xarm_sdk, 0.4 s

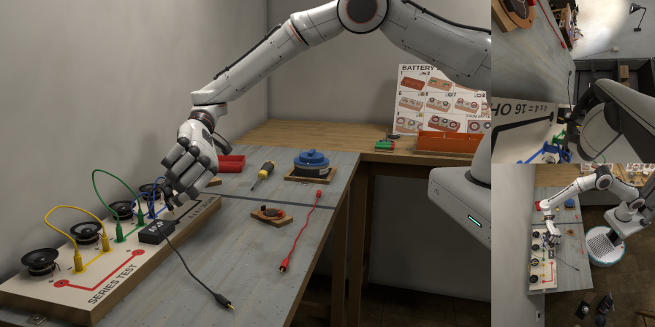R 776 -26 880, 65 40 -65, -47 88 8, 0, tips 26 50 155, 26 77 157, 9 64 89, -15 61 80, -32 59 72. Base. Camera 641 865 1232, -4 -96 -29, -100 4 -2
arm.set_servo_cartesian([776.3, -25.9, 880.2, 172.8, 49.4, -157.7])
arm.set_gripper_position(0)
arm.move_thumb(25.8, 50.1, 154.5)
arm.move_index(26.4, 76.8, 157.5)
arm.move_middle(8.9, 63.7, 89.3)
arm.move_ring(-14.7, 60.9, 79.5)
arm.move_little(-31.7, 58.9, 72.4)
base.move(0.0, 0.0, 0.0)

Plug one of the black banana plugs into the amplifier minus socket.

arm.set_servo_cartesian([778.1, -25.5, 865.4, 172.8, 49.4, -157.7])
arm.move_thumb(26.7, 55.9, 151.7)
arm.move_index(27.0, 72.2, 155.4)
arm.move_middle(8.9, 63.8, 89.5)
arm.move_ring(-15.0, 61.1, 79.2)
arm.move_little(-30.9, 58.9, 72.7)
